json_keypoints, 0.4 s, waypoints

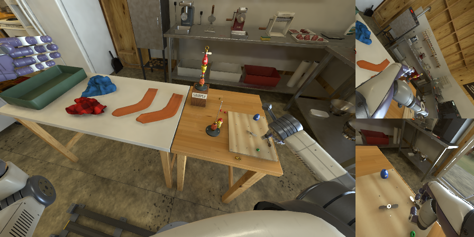R 362 -548 859, 26 2 -97, 0 -100 -2, 10, tips 17 29 107, 17 65 108, 7 43 74, -10 40 66, -21 39 59. L 479 182 1299, -4 -100 7, -98 5 20, 96, tips 15 12 123, 21 -106 124, 4 -106 125, -13 -107 122, -28 -104 102. Camera 127 -22 1387, 66 -19 -73, -27 -96 0
{"right": {"points": [331.0, -549.5, 975.2, 362.4, -532.6, 859.6, 362.3, -562.6, 859.1], "thumb": [17.1, 29.2, 106.8], "index": [17.4, 65.2, 107.7], "middle": [6.5, 43.3, 74.4], "ring": [-9.6, 39.9, 65.7], "little": [-21.4, 38.8, 59.3]}, "left": {"points": [484.0, 301.6, 1290.7, 422.3, 185.2, 1310.8, 535.8, 178.8, 1287.8], "thumb": [15.0, 12.0, 123.1], "index": [21.1, -105.6, 124.2], "middle": [4.0, -106.2, 125.3], "ring": [-12.6, -106.9, 121.5], "little": [-28.2, -104.4, 102.2]}}

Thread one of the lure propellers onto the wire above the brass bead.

{"right": {"points": [321.5, -568.9, 949.8, 349.8, -557.1, 832.8, 346.5, -586.5, 832.8], "thumb": [17.9, 29.5, 106.0], "index": [17.3, 65.1, 107.6], "middle": [6.5, 43.4, 74.6], "ring": [-9.6, 39.8, 65.0], "little": [-20.9, 39.2, 58.9]}, "left": {"points": [483.6, 301.3, 1290.7, 422.4, 184.7, 1310.8, 535.9, 178.7, 1287.8]}}
